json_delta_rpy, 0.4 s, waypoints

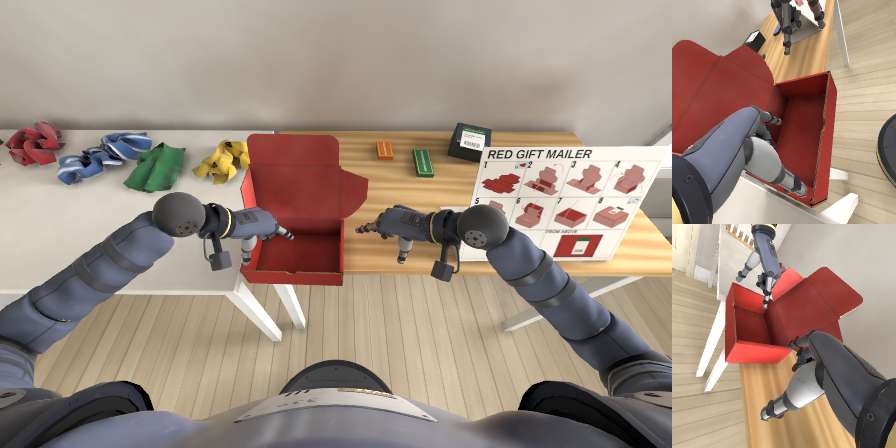R 419 -101 926, 10 23 -97, 54 81 25, 72, tips 15 -12 123, 15 105 124, 7 43 74, -10 40 66, -21 40 59. L 418 157 908, -1 -1 -100, -59 81 0, 72, tips 15 12 123, 15 -106 124, 7 -44 74, -10 -40 66, -21 -39 60. Base. Head 0 55. Camera 122 -1 1430, 57 0 -82, 0 -100 0

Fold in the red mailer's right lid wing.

{"right": {"position": {"x": 60.0, "y": -50.0, "z": 0.0}, "rotation": {"roll": 6.2, "pitch": 10.3, "yaw": 3.0}, "grip": 0.74, "thumb": {"thumb_x": 0.1, "thumb_y": 0.2, "thumb_z": 0.3}, "index": {"index_x": -0.3, "index_y": -0.2, "index_z": 0.0}, "middle": {"middle_x": 0.0, "middle_y": 0.0, "middle_z": 0.1}, "ring": {"ring_x": -0.1, "ring_y": 0.0, "ring_z": -0.4}, "little": {"little_x": 0.2, "little_y": 0.0, "little_z": 0.0}}, "left": {"position": {"x": 20.0, "y": -15.0, "z": -75.0}, "rotation": {"roll": 0.2, "pitch": 0.1, "yaw": 0.4}, "grip": 0.74, "thumb": {"thumb_x": 0.5, "thumb_y": -0.2, "thumb_z": 0.0}, "index": {"index_x": 0.1, "index_y": 0.8, "index_z": 0.1}, "middle": {"middle_x": -0.4, "middle_y": -0.1, "middle_z": -0.7}, "ring": {"ring_x": 0.0, "ring_y": -0.1, "ring_z": 0.0}, "little": {"little_x": -0.5, "little_y": -0.8, "little_z": -0.6}}, "head": {"pan": -0.1, "tilt": 0.0}}
